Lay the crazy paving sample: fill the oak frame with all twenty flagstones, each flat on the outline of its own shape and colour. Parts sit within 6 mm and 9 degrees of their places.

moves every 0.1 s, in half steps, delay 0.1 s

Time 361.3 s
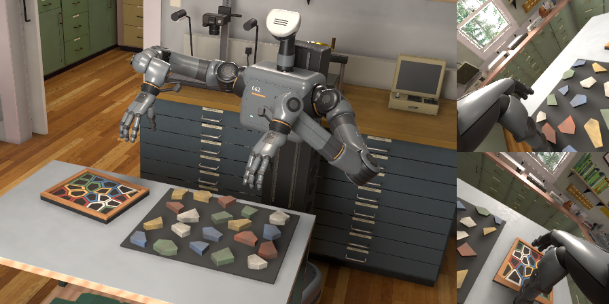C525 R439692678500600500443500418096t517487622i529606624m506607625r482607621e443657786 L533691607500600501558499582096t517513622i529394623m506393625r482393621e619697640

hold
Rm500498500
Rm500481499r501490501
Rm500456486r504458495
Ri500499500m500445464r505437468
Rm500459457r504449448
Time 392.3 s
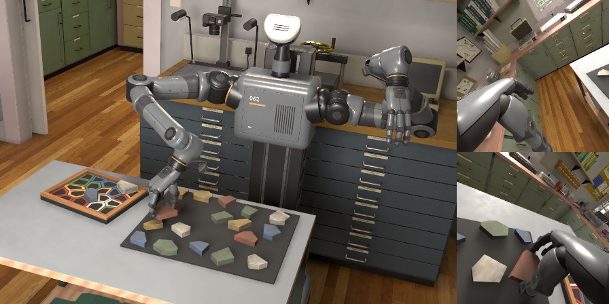C525 R459733624500600499416499446039t517508624i527581625m506545564r487542557e432664711 L626656615499600501503499600096t517513622i529394623m506393625r482393621e678670680

R395498539500546500500
R393498541500546500500
R393498541500544500500
R395498539500544502500
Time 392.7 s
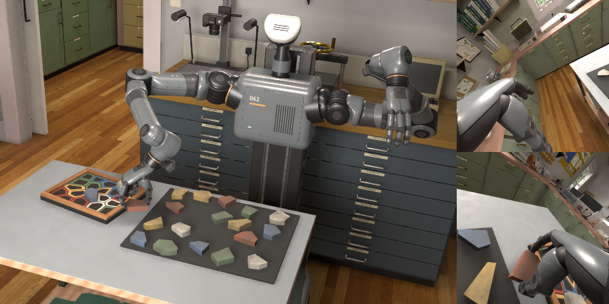C525 R439733631500600499404499473039t517508624i527581625m506545564r487542557e430662720 L626656615499600501503499600096t517513622i529394623m506393625r482393621e678670680

R395498539502544502500
R397500542502544500500
R399498540500544500500
R401498539500540500500
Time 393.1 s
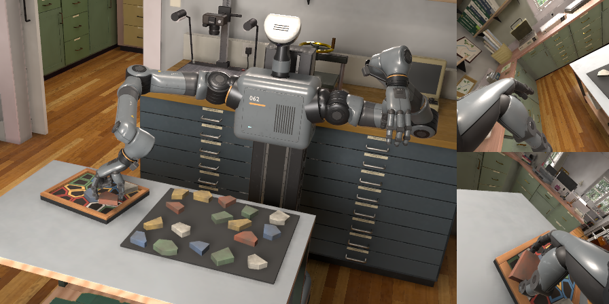C525 R413733641499600500401499511039t517508624i527581625m506545564r487542557e429661725 L626656615499600501503499600096t517513622i529394623m506393625r482393621e678670680

R416500533500534502500
R432502526500530502500t500508500r500501500
R452504517500522502500
R472508511500512500500
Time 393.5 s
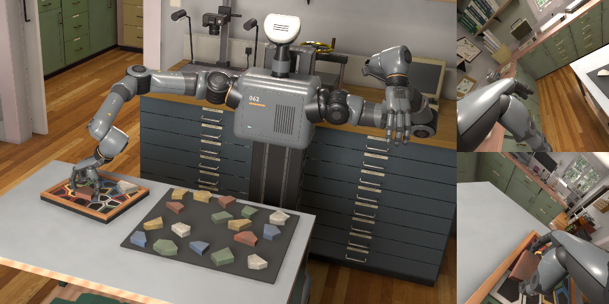C525 R396733648500600500406500535039t517508624i527581625m506545564r487542557e429661725 L626656615499600501503499600096t517513622i529394623m506393625r482393621e678670680

R486508508500506500500
R495508503
hold
R500502500
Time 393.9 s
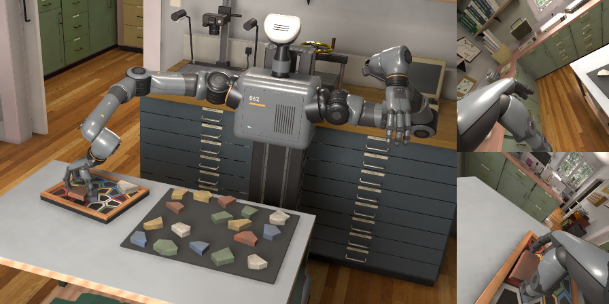C525 R390735651500600500410500543039t516508624i527581625m506545564r486543557e429663725 L626656615499600501503499600096t517513622i529394623m506393625r482393621e678670680

hold
hold
hold
R500500500502502500500
R498502500504504499500
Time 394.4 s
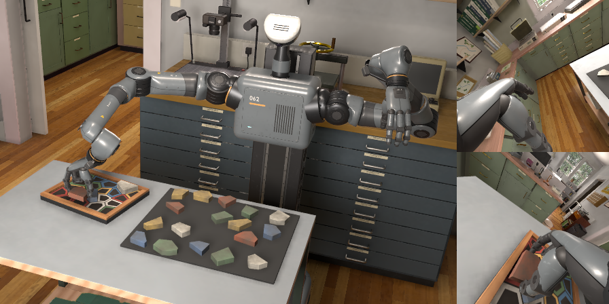C525 R390736651500600500410500543039t516508624i527581625m506545564r486543557e429663725 L626656615499600501503499600096t517513622i529394623m506393625r482393621e678670680

R498504500
R498506502
R500508502
R502508502
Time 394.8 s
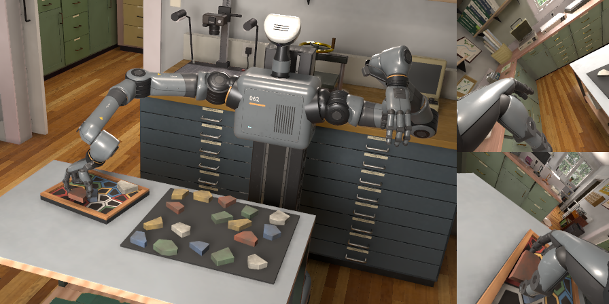C525 R390737651500600502411499545039t516508624i527581625m506545564r486543557e429664723 L626656615499600501503499600096t517513622i529394623m506393625r482393621e678670680

R504508503
R504508501
R502508498
R500508498
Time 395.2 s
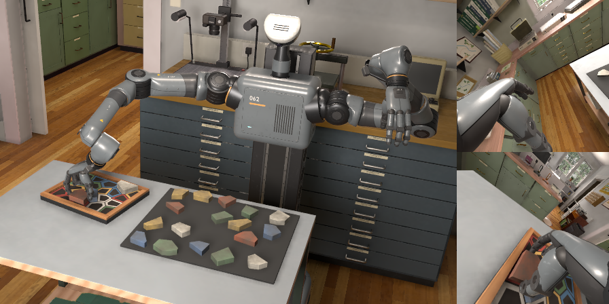C525 R390739651500600502411499545039t516508624i527581625m506545564r486543557e429664723 L626656615499600501503499600096t517513622i529394623m506393625r482393621e678670680

R501508496
R501508496
R500506498
R500502500
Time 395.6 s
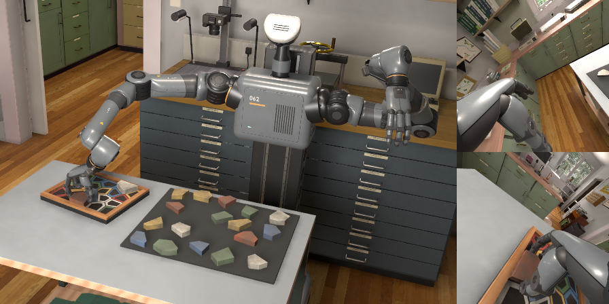C525 R391741650500600502411499545039t516508624i527581625m506545564r486543557e429666722 L626656615499600501503499600096t517513622i529394623m506393625r482393621e678670680

Rt502508500i499492500
R500502500
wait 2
Rt501504500i500496500
R500500500t499500500i500499500
Rt500499500i500501500
R500498500t500498500i500502500
R500492500t500498500i500502500
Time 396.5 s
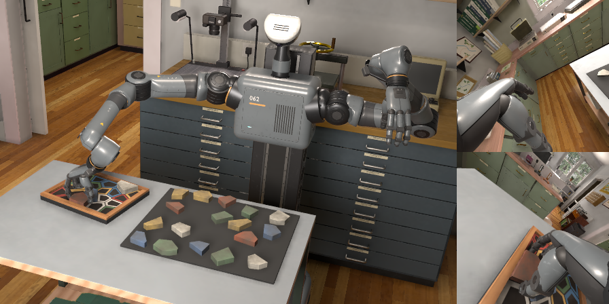C525 R391742650500600502411499545041t516506624i527582625m506545564r486543557e429666722 L626656615499600501503499600096t517513622i529394623m506393625r482393621e678670680

R500484500t500497500i500503500
R500474500t501495500i501507500m500499504r500499504
R502468500t501497500m500500506r500499505
R507468497500498500500m500500506r500499505
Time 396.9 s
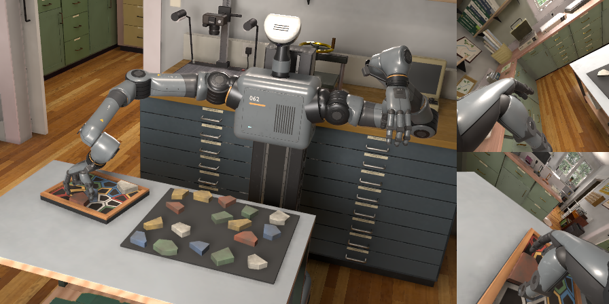C525 R391737650500600502411499545047t516502624i527588625m506544566r487542559e429664723 L626656615499600501503499600096t517513622i529394623m506393625r482393621e678670680

R514472492500494500500m500500506r500499505
R532480484500484500500m500499505r500499504
R554490473500474500500r500499504
R576496461500466500500m500500502
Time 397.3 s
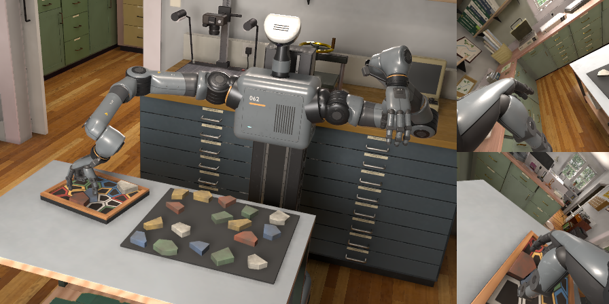C525 R396732648500600502407499537049t517502624i528590625m506544573r487541565e429662724 L626656615499600501503499600096t517513622i529394623m506393625r482393621e678670680

R594498453500458500500
R606500447500454500500
R606500447500452500500
R606500447500452500500
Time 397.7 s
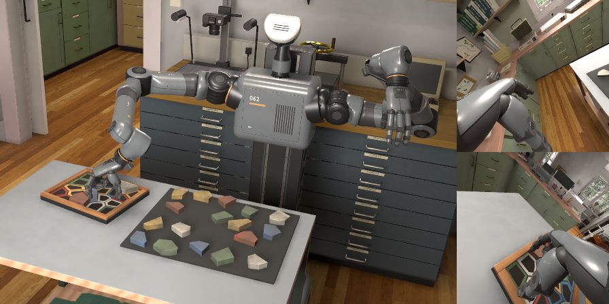C525 R416732637499600502400499506049t517502624i528590625m506544575r487541567e430662722 L626656615499600501503499600096t517513622i529394623m506393625r482393621e678670680

R606502447500452498500
R606502447500452498500
R606500447498452500500
R608500447498450500500
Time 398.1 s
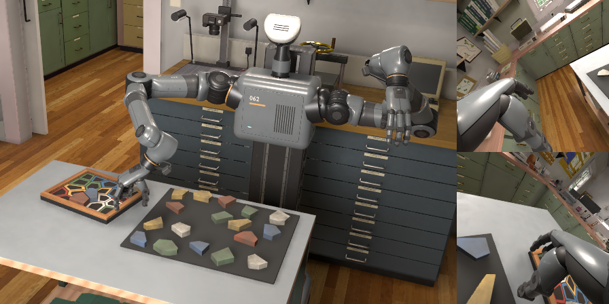C525 R439732625498600501405499469049t517502624i528590625m506544575r487541567e431664715 L626656615499600501503499600096t517513622i529394623m506393625r482393621e678670680

R608500447498450498500
R605500448500452498500
R605500448500452500500
R606500447498452500500
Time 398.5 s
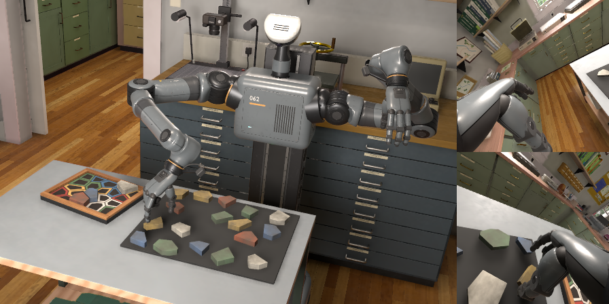C525 R460732615498600501420499440049t517502624i528590625m506544575r487541567e434667705 L626656615499600501503499600096t517513622i529394623m506393625r482393621e678670680

R606502447498452498500
R606500447498452498500
R606500447498452500500
R606500447498452500500
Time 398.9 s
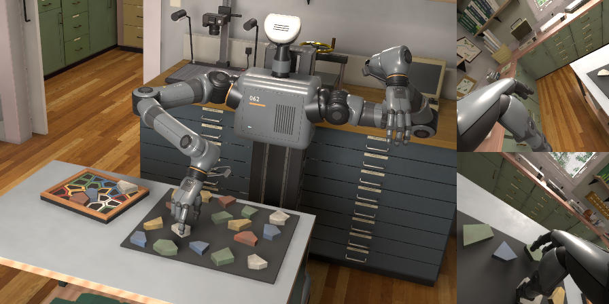C525 R486732601498600499451499413049t517502624i528590625m506544575r487541567e440670693 L626656615499600501503499600096t517513622i529394623m506393625r482393621e678670680

R608500447500450498500
R606500447500450498500
R604500446498452498500
R601500448498454498500
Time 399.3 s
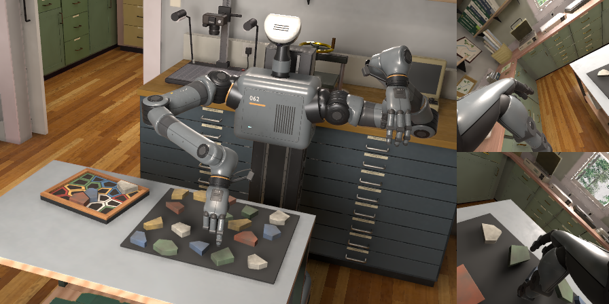C525 R506732591499600499482499402049t517502624i528590625m506544575r487541567e450673681 L626656615499600501503499600096t517513622i529394623m506393625r482393621e678670680

R599500451498456498500
R585502457498460498500
R570506464498468498500
R546512474498478498500
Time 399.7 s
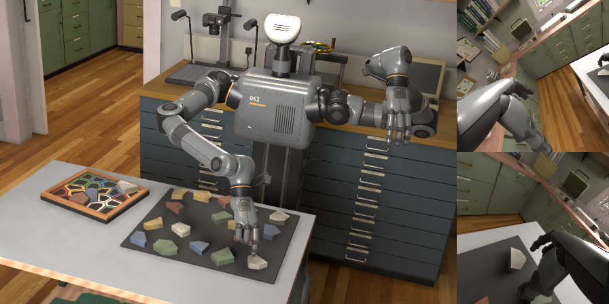C525 R530732579500600499518499402049t517502624i528590625m506544575r487541567e463676670 L626656615499600501503499600096t517513622i529394623m506393625r482393621e678670680

R527518485498486500500
R512520492498494500500
R504518499
R500512500
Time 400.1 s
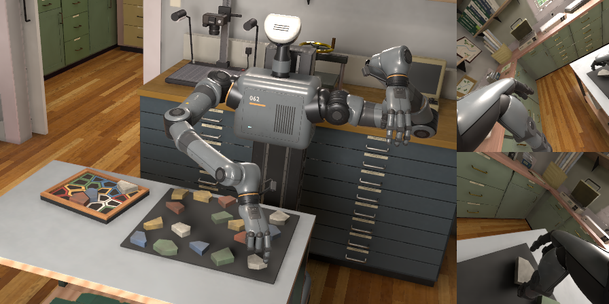C525 R535736576500600498527498404049t517502624i528590625m506544575r487541567e469678667 L626656615499600501503499600096t517513622i529394623m506393625r482393621e678670680

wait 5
R498500500
hold
hold
R500500502500498500500
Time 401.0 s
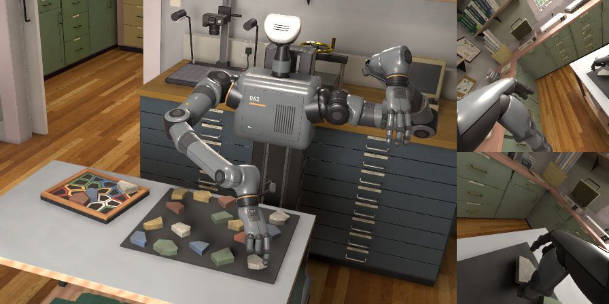C525 R535737576500600498527498404049t517502624i528590625m506544575r487541567e470679667 L626656615499600501503499600096t517513622i529394623m506393625r482393621e678670680

hold
R500500500t500502500i500498500
R498506500t500504500i499496500
R498514500t500504500
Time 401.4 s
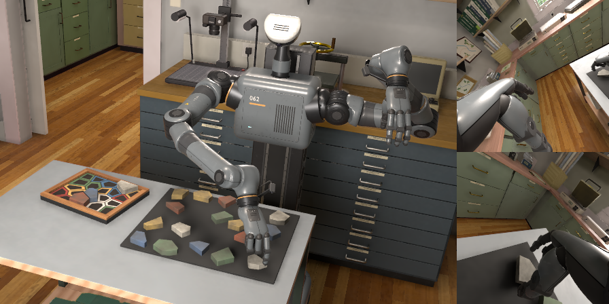C525 R535737576500600498528498404047t517503624i527589625m506544575r487541567e469679668 L626656615499600501503499600096t517513622i529394623m506393625r482393621e678670680

R498520500502500500500t500504500i499496500
R500524500t500504500i500496500
R500520500t500501500i500499500
R498514500t500504500i499495500m500500499r500500499
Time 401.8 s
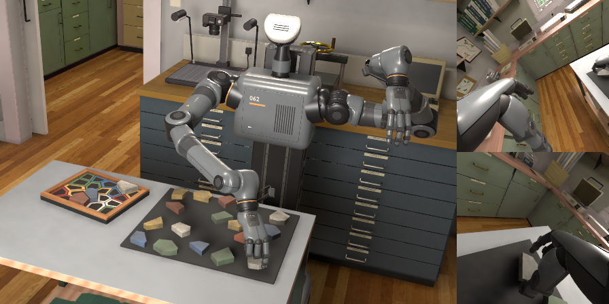C525 R535742576500600499528499404040t517508624i527584625m506544575r487541567e470681667 L626656615499600501503499600096t517513622i529394623m506393625r482393621e678670680

Rt500502500i500499500m500500501r500499500
Rt500502500i500496500m500499500
Ri500501500m500500501r500500501
hold
Rt500501500i500497500
R500500500t500503500i500495500
